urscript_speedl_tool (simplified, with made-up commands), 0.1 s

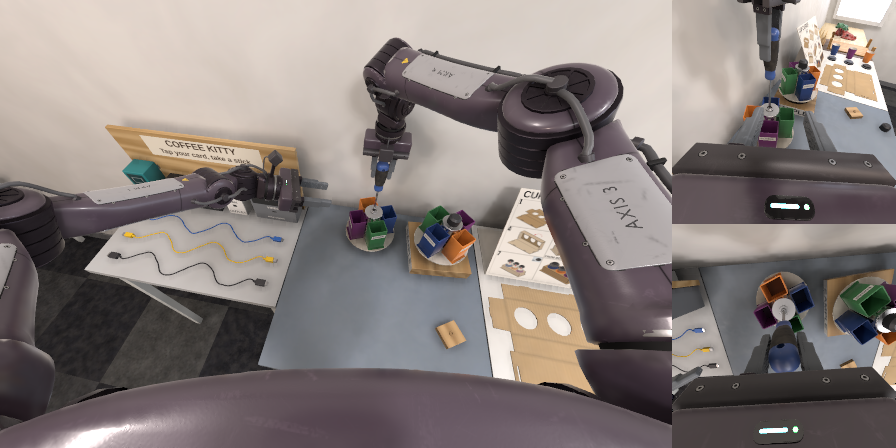R 125 486 517, 1 100 1, 99 0 -17, 33. L -30 506 457, 93 34 14, 16 -1 -99, 52. Base. Camera 792, 0 82 58, 100 0 0

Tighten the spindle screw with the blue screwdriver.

right: speedl(in_tool([0.002, 0.002, 0.001, -0.09, 0.01, 2.11]), a=5)
right: rq_move(255)
left: speedl(in_tool([0.000, 0.000, 0.000, 0.00, 0.00, 0.00]), a=5)
left: rq_move(134)
set_base([0.000, 0.000, 0.00])
